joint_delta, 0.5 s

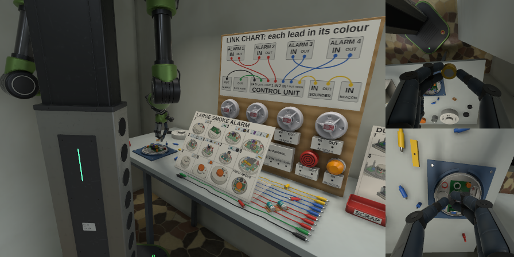R joints -21 -17 100 -31 -62 -121, 375 -154 91, -6 3 -100, -88 48 7, 3, tips 0 -10 145, 12 10 146, -12 10 146. L joints -35 -25 128 -36 -91 -109, 308 134 222, -2 -2 -100, 77 64 -3, 23, tips 0 21 145, 12 -20 147, -12 -19 147. Torso joints 823. Base. Camera -780 -391 474, 96 5 -27, 5 -100 1

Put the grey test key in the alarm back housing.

R480482467478523559497t500502499i500499500m500499500 L499500500499500501485t500496499i500503499m500504499 B500500500
